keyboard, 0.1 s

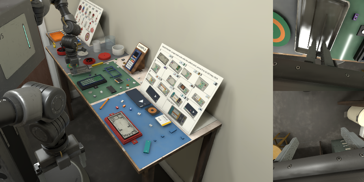R -216 619 414, 0 100 0, 81 0 59, 110. L -392 781 1256, 0 100 0, 47 0 -89, 13. Base. Camera 797, 0 60 80, 100 0 0

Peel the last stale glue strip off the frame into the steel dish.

L> x3
